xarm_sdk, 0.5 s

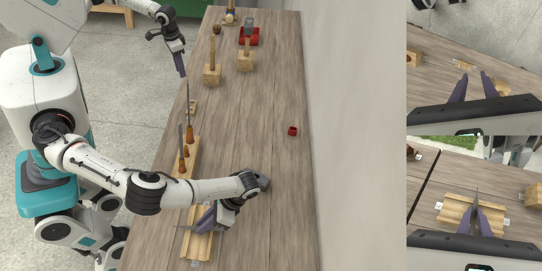R 389 -419 805, -46 21 -87, 42 91 0, 19. L 544 219 957, 18 0 -98, 1 100 0, 39. Base. Camera 175 -1013 1813, 26 68 -69, 93 -36 0
right.set_servo_cartesian([389.0, -419.4, 804.9, -180.0, -30.0, 155.4])
right.set_gripper_position(123)
left.set_servo_cartesian([543.5, 219.3, 957.3, -179.9, 10.1, 179.6])
left.set_gripper_position(258)
base.move(0.0, 0.0, 0.0)

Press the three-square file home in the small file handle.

right.set_servo_cartesian([390.4, -418.8, 817.9, -180.0, -30.0, 155.4])
right.set_gripper_position(54)
left.set_servo_cartesian([543.5, 219.4, 957.3, -179.8, 10.1, 179.6])
base.move(0.2, 0.1, 0.0)
